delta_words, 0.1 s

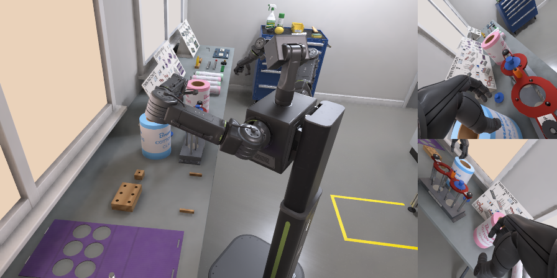R 224 634 1657, 0 100 0, -100 0 -6, 20, tips 14 16 91, 14 61 91, 5 36 62, -9 33 56, -18 33 50. L -108 679 1292, -1 100 1, 17 1 -99, 39, tips 12 -13 105, 20 -65 105, 6 -65 105, -9 -34 55, -18 -33 49. Base. Camera 1735, 3 55 84, 100 -5 0

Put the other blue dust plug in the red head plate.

R right 0 tipaway 0 open 1t500499500i500500500m500500499r500501499l500500500 L left 51 near 89 tipnear 1 ccw 1 open 1t500500500i500500500m500501500r500500500l500500500 B500500500
